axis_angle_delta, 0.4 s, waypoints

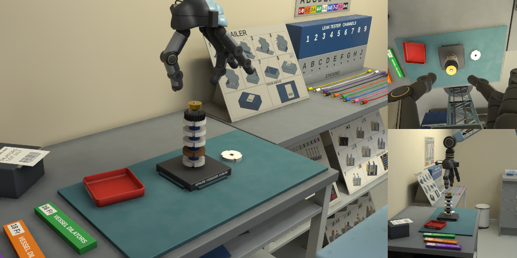R 636 36 248, 0 0 -100, -15 -99 0, 73, tips 0 -50 176, 30 125 157, 0 46 178, -30 125 157. Camera -60 639 505, 70 -60 -38, -65 -76 2

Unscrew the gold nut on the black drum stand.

position: 0.1 0.3 -0.9; rotation: 0.00 0.00 -1.00 39.8; gripper: 7.3; thumb: 0.0 0.1 0.0; index: 0.0 0.0 0.0; middle: 0.0 0.0 0.0; ring: 0.0 0.0 0.0
